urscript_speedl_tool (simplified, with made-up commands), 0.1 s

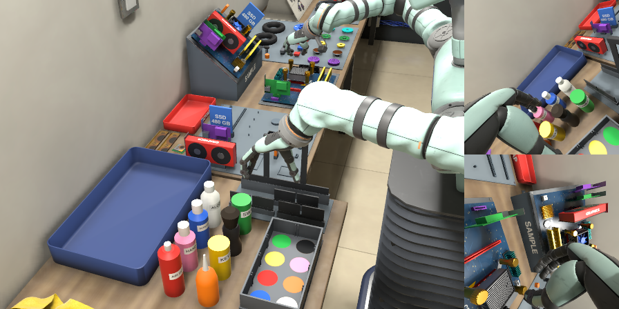R 193 707 1560, 15 85 51, -96 0 28, 26, tips 13 20 104, 20 59 105, 6 59 105. L 56 607 770, 6 100 -2, 94 -6 -33, 81, tips 13 10 103, 18 -89 104, 3 -90 105. Base. Camera 841, -2 58 81, 100 4 0

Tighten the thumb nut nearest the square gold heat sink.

right: speedl(in_tool([-0.006, -0.065, -0.035, -0.39, -0.07, -0.60]), a=5)
right: rq_move(172)
right: set_thumb([0.000, 0.000, 0.000])
right: set_index([0.000, 0.000, 0.000])
right: set_middle([0.000, 0.000, 0.000])
left: speedl(in_tool([0.000, 0.000, 0.000, 0.00, 0.00, 0.00]), a=5)
left: rq_move(0)
left: set_thumb([0.000, 0.000, 0.000])
left: set_index([0.000, 0.000, 0.000])
left: set_middle([0.000, 0.000, 0.000])
set_base([0.000, 0.000, 0.00])
